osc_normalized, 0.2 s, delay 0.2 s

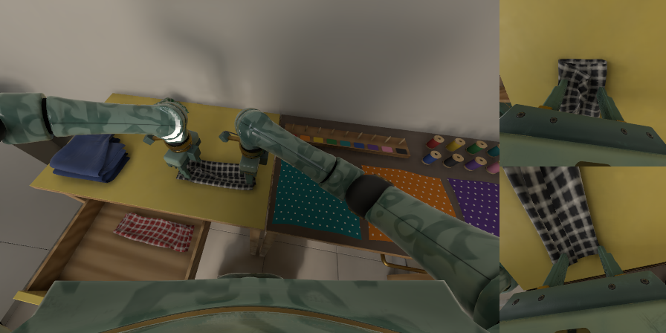R 464 -7 780, 0 0 -100, 98 -21 0, 56. L 483 189 782, 1 0 -100, 94 -34 1, 56. Base. Head 0 58. Camera 157 0 1305, 53 0 -85, 0 -100 0

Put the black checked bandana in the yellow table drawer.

[0.037, -0.010, 0.006, 0.000, 0.000, 0.000, -0.02, 0.035, -0.007, 0.008, 0.000, 0.000, 0.000, -0.02, 0.000, 0.000, 0.000, 0.000, 0.000]
